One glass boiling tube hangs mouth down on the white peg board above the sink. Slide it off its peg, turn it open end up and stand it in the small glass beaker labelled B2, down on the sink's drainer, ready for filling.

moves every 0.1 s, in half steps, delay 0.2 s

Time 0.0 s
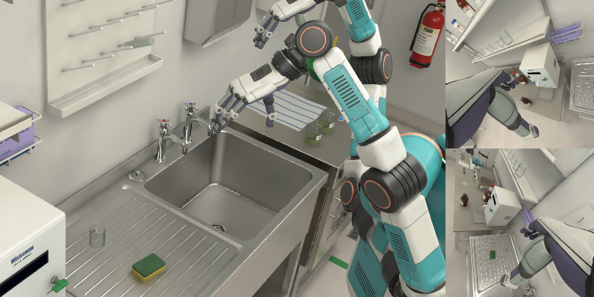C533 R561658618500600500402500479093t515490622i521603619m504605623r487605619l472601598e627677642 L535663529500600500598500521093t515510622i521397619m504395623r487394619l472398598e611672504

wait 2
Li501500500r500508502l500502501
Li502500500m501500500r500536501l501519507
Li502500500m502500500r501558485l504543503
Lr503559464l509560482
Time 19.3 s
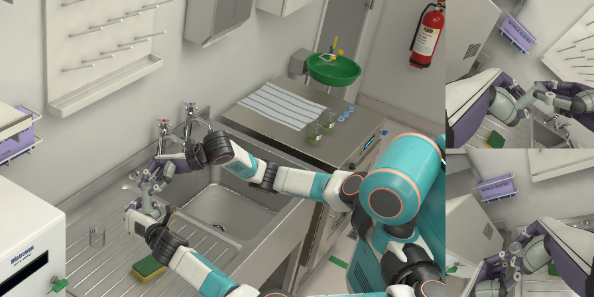C533 R488762594449564442434515574021t515527622i524563623m507563623r492530572l484530563e575781647 L488773590514521597599490488026t515475622i524435623m506435624r492471565l484469556e567758487

Rr500499496 L497500497t500509500i500489500m500488499r499499509l499500507
Lt500509500i500489500m500489499r499498509l499500510
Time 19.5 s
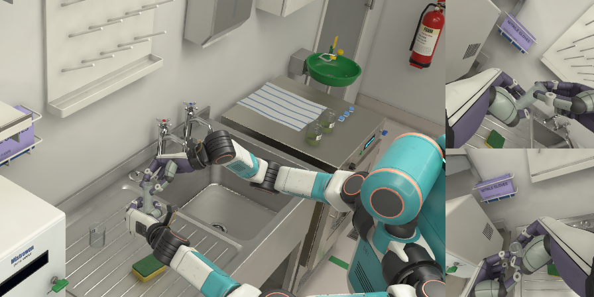C533 R489762595449564442434515574021t515527622i524563623m507563623r492529570l484530560e576781648 L488773590514521597599490488028t515477622i524433623m506433624r492471565l483469556e567758487

Rr500500496l500501499 Lt500505500r499498507l500499507
Lt500501500r500498504l500499506
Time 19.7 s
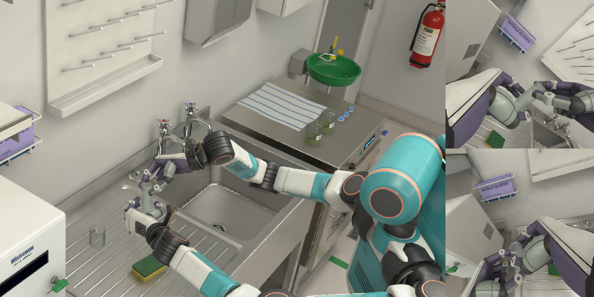C533 R488762594449564442434515574021t515527622i524563623m507563623r492528568l483530559e575781647 L488773590514521597599490488041t515482622i524426623m506425623r492471570l483469559e567758487

R504498502 L503498503l500499505
Lr500500501
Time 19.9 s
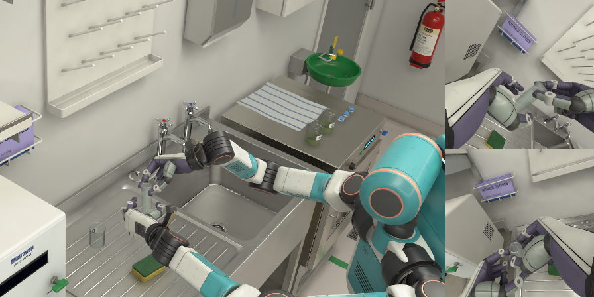C533 R488762594449564442434515574021t515527622i524563623m507563623r492528567l483530558e575781647 L488773590514521597599490488052t515487622i524420623m506420623r491470575l482469565e567758487

Rm499489496r500500497l501500500 Lr500500501
R501500502 L502500499
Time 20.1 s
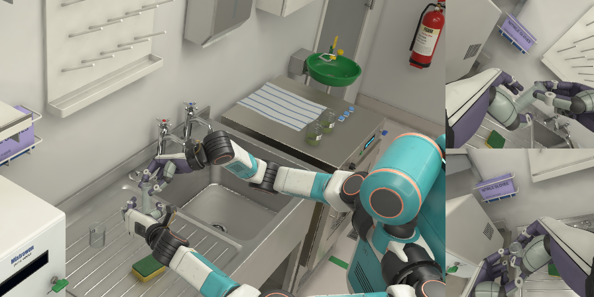C533 R488762594449564442434515574021t515527622i524563623m507563623r492528565l483531557e575781647 L488773590514521597599490488052t515486622i524419623m506419623r492469577l482468568e567758487

Ll500500501
R501500502 L500498497
